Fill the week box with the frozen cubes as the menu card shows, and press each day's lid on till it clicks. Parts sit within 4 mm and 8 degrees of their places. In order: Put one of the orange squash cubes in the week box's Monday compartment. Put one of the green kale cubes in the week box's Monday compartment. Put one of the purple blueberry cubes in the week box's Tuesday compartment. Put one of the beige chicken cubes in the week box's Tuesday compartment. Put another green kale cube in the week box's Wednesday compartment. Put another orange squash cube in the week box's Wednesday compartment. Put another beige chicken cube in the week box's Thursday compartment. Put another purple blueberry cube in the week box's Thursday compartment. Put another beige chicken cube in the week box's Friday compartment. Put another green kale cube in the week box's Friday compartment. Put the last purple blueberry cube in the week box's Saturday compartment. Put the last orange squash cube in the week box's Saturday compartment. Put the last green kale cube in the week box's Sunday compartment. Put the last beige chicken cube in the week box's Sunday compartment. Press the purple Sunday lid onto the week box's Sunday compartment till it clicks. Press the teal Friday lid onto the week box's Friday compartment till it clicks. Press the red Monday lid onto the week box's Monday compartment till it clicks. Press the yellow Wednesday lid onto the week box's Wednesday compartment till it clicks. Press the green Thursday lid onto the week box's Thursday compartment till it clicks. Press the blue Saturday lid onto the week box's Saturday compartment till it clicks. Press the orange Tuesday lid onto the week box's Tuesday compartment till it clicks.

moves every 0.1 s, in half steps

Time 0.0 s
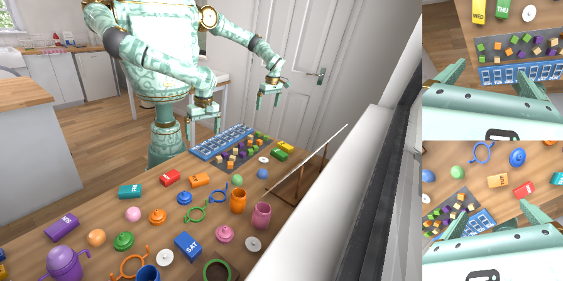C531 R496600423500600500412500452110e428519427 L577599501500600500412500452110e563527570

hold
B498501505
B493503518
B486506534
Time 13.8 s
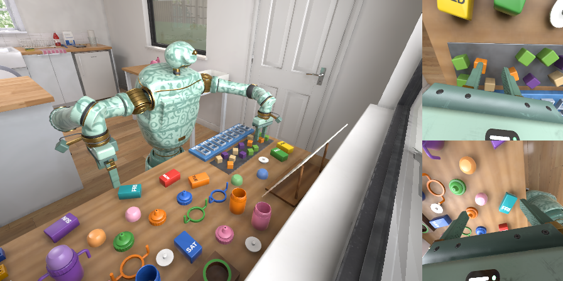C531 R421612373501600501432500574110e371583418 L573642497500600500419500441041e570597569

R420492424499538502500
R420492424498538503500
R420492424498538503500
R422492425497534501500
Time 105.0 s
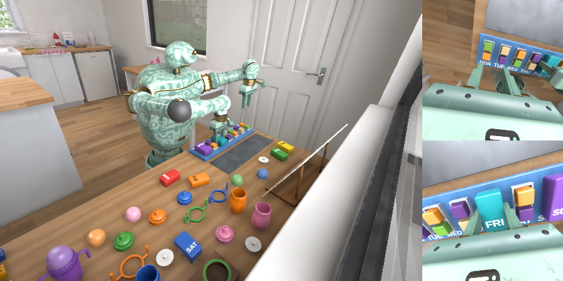C531 R516645490500600500433500426044e473577433 L555610532501600500433501426039e565575600

hold
hold
R500512500
R500502500
R500500500
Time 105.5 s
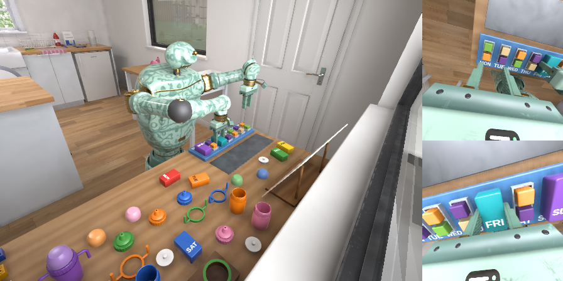C531 R516645490500600500433500426044e473577433 L556610531501600500433501426039e565576600

R500498500500500500510
R500498500500500500507
hold
hold
hold
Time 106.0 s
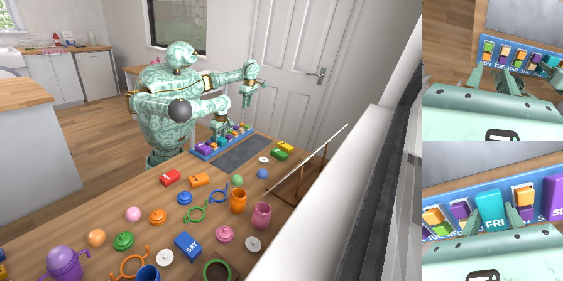C531 R516645490500600500433500426051e473577433 L556610531501600500433501426039e565575600

R499500502
R499496502
R497470498
R490448489500504500500
R470454461501518498500
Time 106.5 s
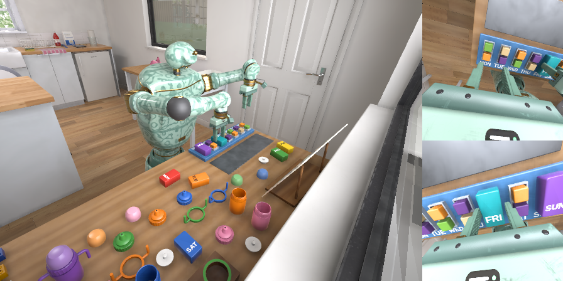C531 R515639489500600500432500427052e472574432 L556610531501600500433500426039e565575600

R445474429500536500500
R432490412500548500500
R428498410500554500506
R430500411499556502500
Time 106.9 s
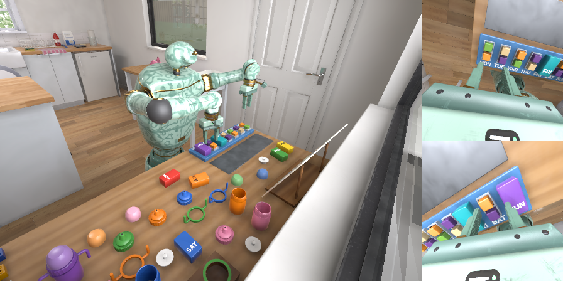C531 R503636472501600501412501452057e454572418 L556610531501600500433500426039e565575600

R430500411499556502500
R428500410499558502500
R428500410500558500500
R429500408500558500500
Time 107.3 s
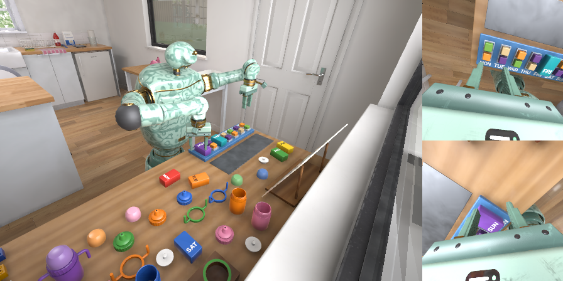C531 R488636452501600501400501493057e431574408 L556610531501600500433500426039e565575600

R429500408499556502500
R430500411499556502500
R430502411499558502500
R429506408499558502500
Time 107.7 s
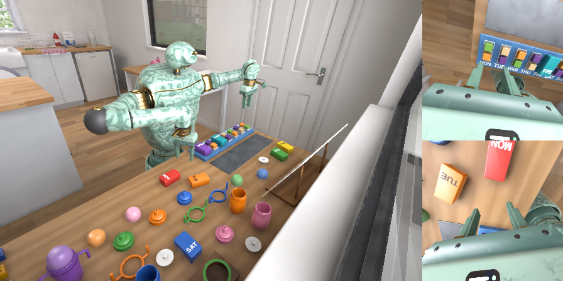C531 R474636433501600500406500534057e406578406 L556610531501600500433500426039e565575600

R432512412499556502500
R445524429499548502500
R460532450499538502500
R481524474499520502500
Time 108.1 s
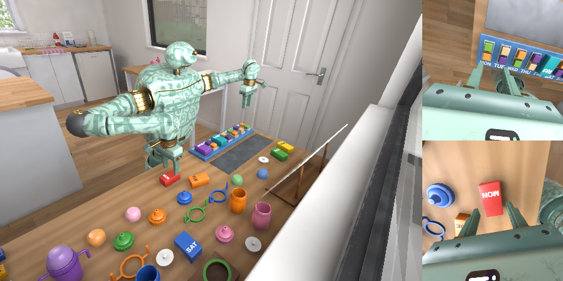C531 R463640419500600501422500563057e390583409 L556610531501600500433500426039e565575600

R494508491
hold
hold
hold
hold
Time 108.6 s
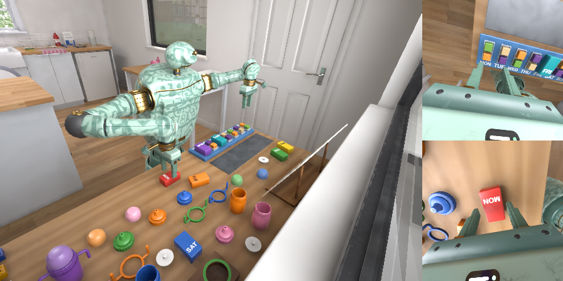C531 R462642416500600500425500567057e390583409 L556610531501600500433501426039e565575600

R498512503500502500500
R498528503
R497536501
R497536501
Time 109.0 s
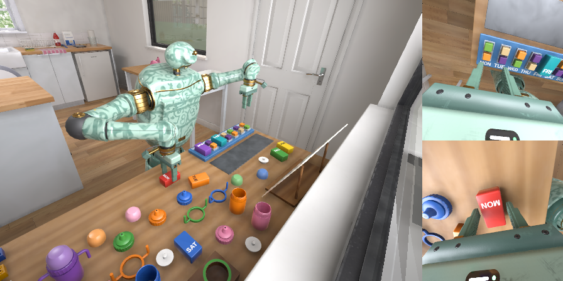C531 R461648417500600500426499567057e390585409 L556610531501600500433501426039e565575600

R499522502
R499508502
hold
R500498500500500500477
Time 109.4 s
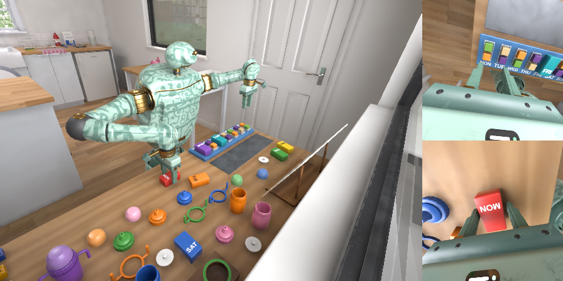C531 R461650417500600500426500567054e390586409 L556610531501600500433501426039e565575600

R500498500
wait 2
R499496502
R499476502
R499452502
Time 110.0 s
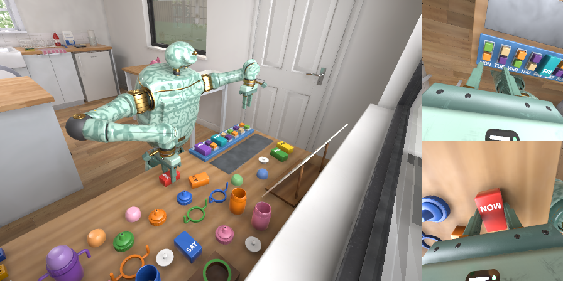C531 R461648417500600500426500567044e390585409 L556610531501600500433501426039e565575600

R506426506498506499500
R513410513500516500500
R525412529500524500500
R540422543500532500500
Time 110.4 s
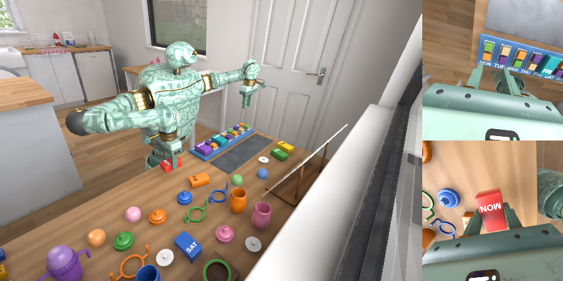C531 R464631420500600500434500575044e392580409 L556610531501600500433501426039e565575600

R551434554500534500500
R556446562502534501500e578464491
R561456565503534499500e582464496
R562462568501534498500e591472501
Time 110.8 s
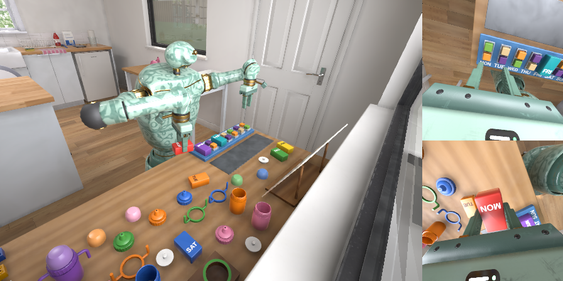C531 R476618433500600500455500589044e409572407 L556610531501600500433501426039e565575600

R564464569501534498500e593480505
R563464566501534498500e592480511
R550470556500532500500e576482513
R538478542500526500500e557486514
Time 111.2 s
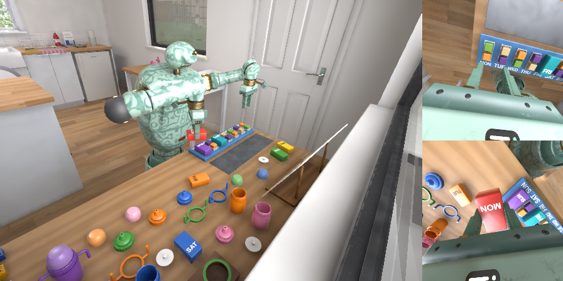C531 R489611447499600500479500598044e428567409 L556610532501600500433501426039e565575600

R520488521501514498500e528494508
R505496508e506500501
Re500502500
hold
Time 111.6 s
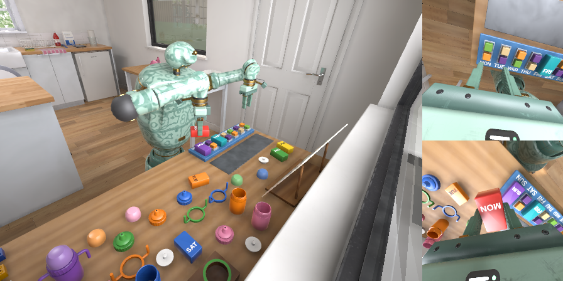C531 R491610449500600500485500599044e431567410 L556610531501600500433501426039e565575600

hold
B500500501
B501500507
B504500519
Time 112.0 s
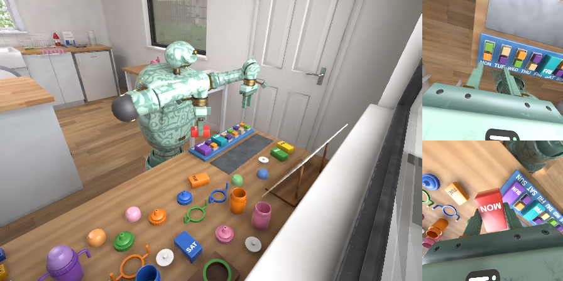C531 R492610450500600500484500599044e433567410 L556610532501600500433501425039e565575601

B507500533
B509500546
B511501557
B513501565
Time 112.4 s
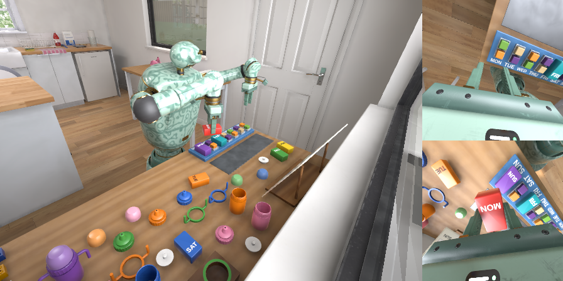C531 R507610456500600500471500596044e454567409 L560610546501600500444501417039e560575616

B514501571
B514501574
B514501574
B514501571
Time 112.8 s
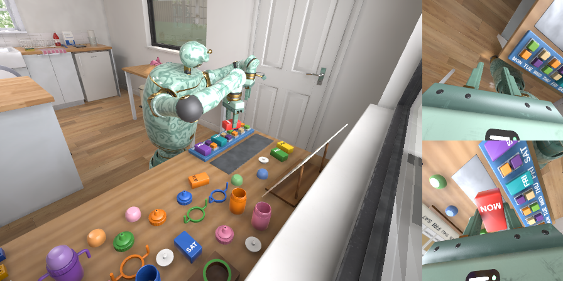C531 R531610472500600500451500587044e489567414 L563610572501600500463500407039e547575640

B513501567
B511500559
B509500548
B507500536
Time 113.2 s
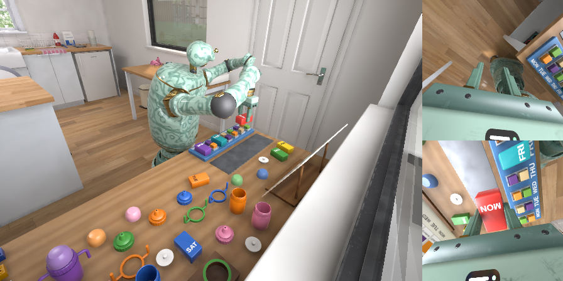C531 R547610489500600500436500577044e516567424 L561610592501600500480500402039e533575656

B505500523
B502500510
hold
hold
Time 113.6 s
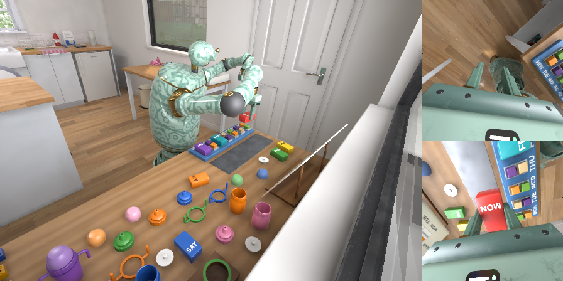C531 R550610493500600500433500574044e522567427 L560610597500600500484500401039e530575660

hold
hold
R503506518500522500500
R506514541500544500500
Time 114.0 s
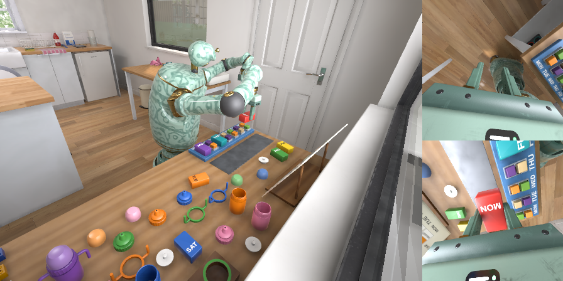C531 R551610494500600500438500579044e523567428 L559610597501600500484501401039e530575660

R510524565500558500500
R514532581500566500500
R516534586500570500500
R516534586501572498500
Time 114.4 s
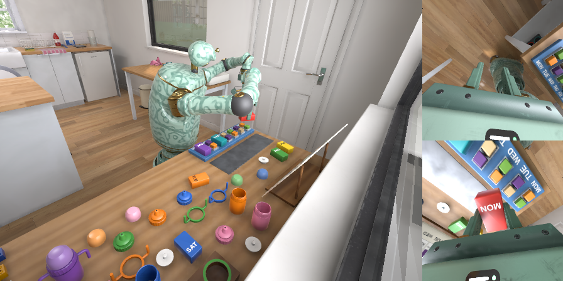C531 R553617510499600499481501598044e534572441 L560610597501600501484501401039e530575660

R514536585501574498500
R514540585503574499500
R514548581503572499500
R512552573501570498500
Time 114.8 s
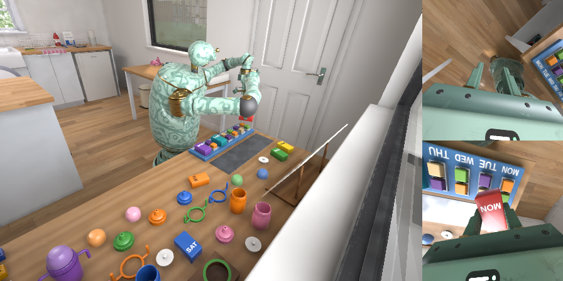C531 R556624526499600500529500596044e542580458 L560610597501600501484501401039e530575660

R508550552501564498500
R504544528501552498500
R501526510500530500500
hold
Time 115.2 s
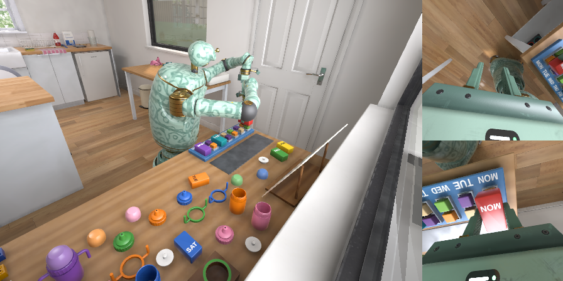C531 R557634536500600500566500575044e544588465 L560610597501600500484501401039e530575660

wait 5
R498498499
hold
hold
R499516502
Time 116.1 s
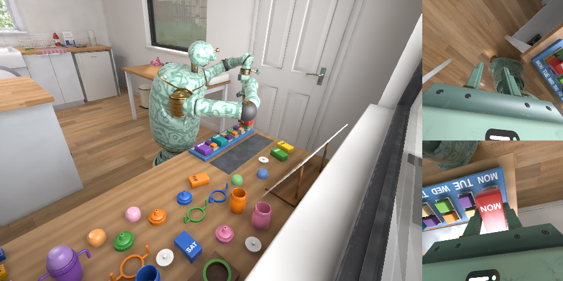C531 R557635536500600500567500574044e544588465 L560610597500600500484500401039e530575660

R499532502
R497536501e498532499
R497532501
R497528501
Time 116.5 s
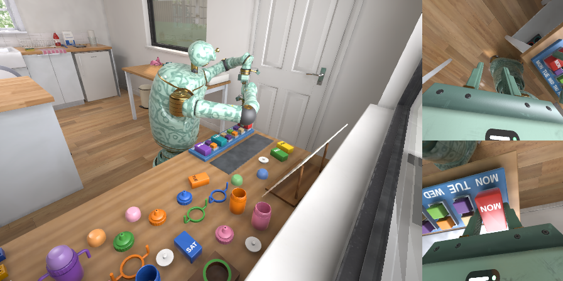C531 R557642536500600500567500574044e544594465 L560610597501600500484500401039e530575660

R500524500
R501524498
R501522498
R501522498500502500500
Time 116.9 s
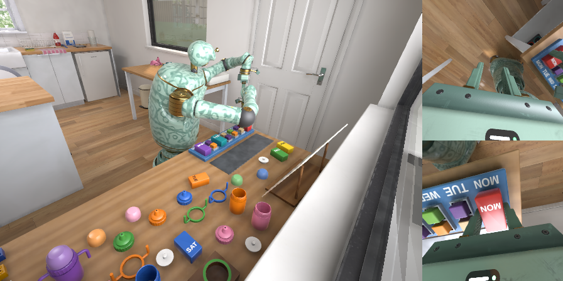C531 R557645536500600500567500574044e544596465 L559610597501600500484501401039e530575660

hold
hold
hold
R501510498
R501500498500502500510
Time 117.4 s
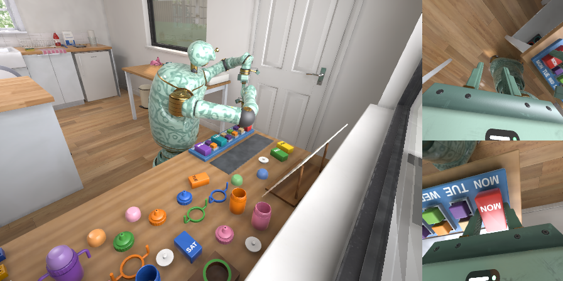C531 R557645536500600500567500574044e544596465 L559610597501600500484500401039e530575660

R501498498500502500507
hold
hold
R498494499
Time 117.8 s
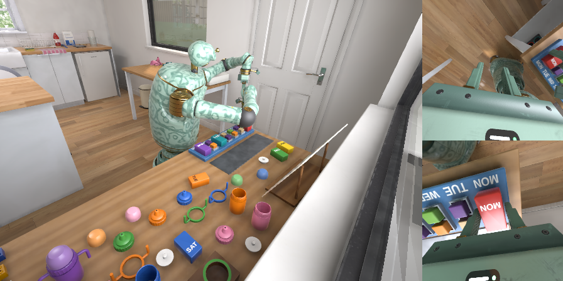C531 R557645536500600500567500574051e544596465 L559610597501600500484500401039e530575660

R500472500
R506450494
R529456468500502500500
R556474438500506500500
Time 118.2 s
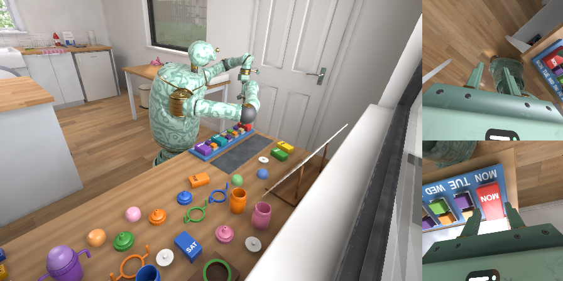C531 R560637533500600500568500573051e544591463 L559610597501600500484500401039e530575660

R572488424500508500500
R574496423500510500506
R574498423500510500500
R573498422500510500500
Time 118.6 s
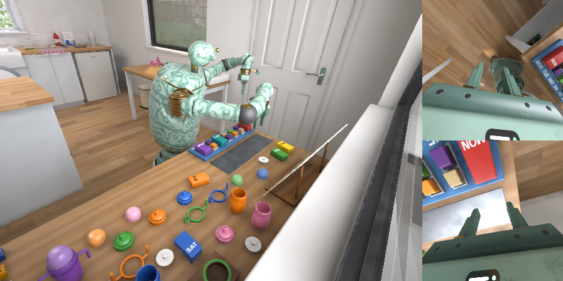C531 R574636519499600500572500569057e541588454 L560610597501600500484500401039e530575660

R574500421499510497500
R574500421499510497500
R573500422498510499500
R574500423498512499500
